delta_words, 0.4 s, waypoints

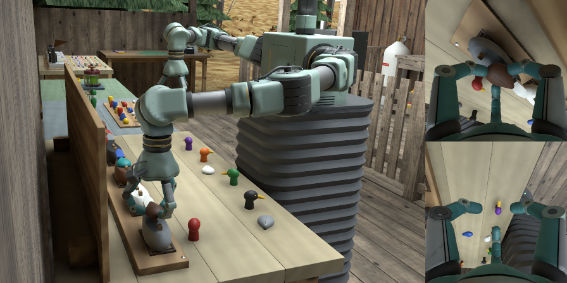R -132 323 1682, 1 100 -1, 100 -1 5, 54, tips 0 -34 135, 30 17 136, -30 18 137. L -107 427 879, -1 100 -1, -100 -1 -8, 37, tips 0 29 133, 21 -12 132, -23 -14 132. Base. Camera 507, 1 28 96, 100 -4 0

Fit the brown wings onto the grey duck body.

R right 0 open 1t500500500i500501500m500500500 L right 1 down 15 away 1 ccw 1 tipleft 1 close 15t500478486i484515487m520521481 B500500500
